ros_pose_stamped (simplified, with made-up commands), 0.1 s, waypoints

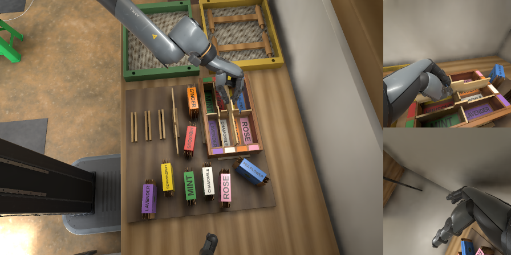R 530 -241 336, 75 66 1, 64 -72 -26, 96, tips 17 -13 122, 29 106 124, 6 107 125, -18 107 121. L 616 148 96, 4 -60 -80, -100 -5 -2, 0, tips 16 -38 123, 24 -53 125, 6 -54 124, -13 -42 57. Camera 471 -152 722, 3 34 -94, 99 -10 0
right_pose: {position: {x: 0.5299, y: -0.2411, z: 0.3358}, orientation: {x: -0.686, y: -0.162, z: -0.625, w: 0.335}}
right_gripper: {position: 0.0960}
right_thumb: {thumb_x: 0.0168, thumb_y: -0.0127, thumb_z: 0.1219}
right_index: {index_x: 0.0291, index_y: 0.1059, index_z: 0.1235}
right_middle: {middle_x: 0.0056, middle_y: 0.1070, middle_z: 0.1246}
right_ring: {ring_x: -0.0180, ring_y: 0.1068, ring_z: 0.1211}
left_pose: {position: {x: 0.6160, y: 0.1479, z: 0.0961}, orientation: {x: 0.685, y: -0.654, z: 0.237, w: 0.215}}
left_gripper: {position: 0.0000}
left_thumb: {thumb_x: 0.0165, thumb_y: -0.0375, thumb_z: 0.1233}
left_index: {index_x: 0.0240, index_y: -0.0532, index_z: 0.1248}
left_middle: {middle_x: 0.0056, middle_y: -0.0540, middle_z: 0.1244}
left_ring: {ring_x: -0.0135, ring_y: -0.0419, ring_z: 0.0568}

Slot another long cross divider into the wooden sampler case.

right_pose: {position: {x: 0.5302, y: -0.2413, z: 0.3357}, orientation: {x: -0.686, y: -0.162, z: -0.625, w: 0.335}}
left_pose: {position: {x: 0.6165, y: 0.1471, z: 0.0769}, orientation: {x: 0.684, y: -0.653, z: 0.241, w: 0.217}}
left_gripper: {position: 0.0001}
left_thumb: {thumb_x: 0.0178, thumb_y: -0.0471, thumb_z: 0.1198}
left_index: {index_x: 0.0230, index_y: -0.0465, index_z: 0.1222}
left_middle: {middle_x: 0.0056, middle_y: -0.0503, middle_z: 0.1220}
left_ring: {ring_x: -0.0132, ring_y: -0.0412, ring_z: 0.0572}
